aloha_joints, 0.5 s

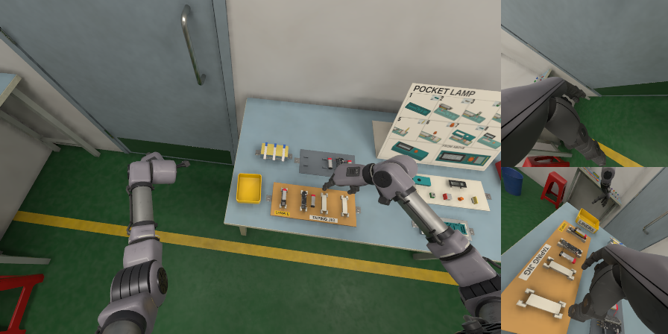R joints -12 45 108 67 -67 -49, 377 -392 886, -2 -7 -100, 55 83 -7, 48, tips 15 5 124, 25 91 126, 5 43 75, -11 40 66, -27 37 59. L joints 33 -1 52 150 50 -150, 663 219 834, 3 20 -98, -93 -34 -10, 96, tips 15 12 123, 26 -105 124, 5 -106 125, -16 -106 122, -40 -102 103. Torso joints 554. Base. Camera 218 -18 1644, 40 -12 -91, -29 -96 0
[0.575, -0.018, 0.910, 2.620, 0.874, -2.625, 1.00, 0.015, 0.012, 0.123, 0.026, -0.105, 0.124, 0.005, -0.106, 0.125, -0.016, -0.106, 0.122, -0.040, -0.102, 0.103, -0.215, 0.786, 1.886, 1.178, -1.168, -0.858, 0.49, 0.015, 0.005, 0.124, 0.025, 0.091, 0.126, 0.005, 0.043, 0.075, -0.011, 0.040, 0.066, -0.027, 0.037, 0.059, 0.554, 0.000, 0.000, 0.000]

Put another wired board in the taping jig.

[0.575, -0.018, 0.909, 2.620, 0.874, -2.625, 1.00, 0.015, 0.012, 0.123, 0.026, -0.105, 0.124, 0.005, -0.106, 0.125, -0.016, -0.106, 0.122, -0.040, -0.102, 0.103, -0.149, 0.685, 1.834, 0.814, -1.183, -0.535, 0.38, 0.015, 0.011, 0.124, 0.024, 0.083, 0.125, 0.005, 0.043, 0.074, -0.011, 0.040, 0.066, -0.027, 0.037, 0.059, 0.554, 0.000, 0.000, 0.000]
